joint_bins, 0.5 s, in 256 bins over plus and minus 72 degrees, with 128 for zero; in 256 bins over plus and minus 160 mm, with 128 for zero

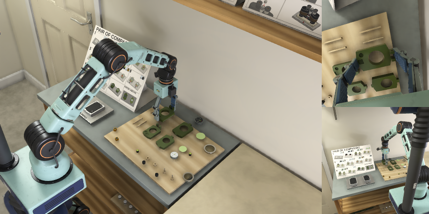R joints 7 45 12 81 -11 55 -82, 612 3 54, 0 -1 -100, 100 0 0, 96. Torso joints 352. Base. Camera -271 -859 1147, 53 54 -65, 72 -69 2

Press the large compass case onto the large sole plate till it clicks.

134 102 130 169 130 113 128 157 128 128 128 128
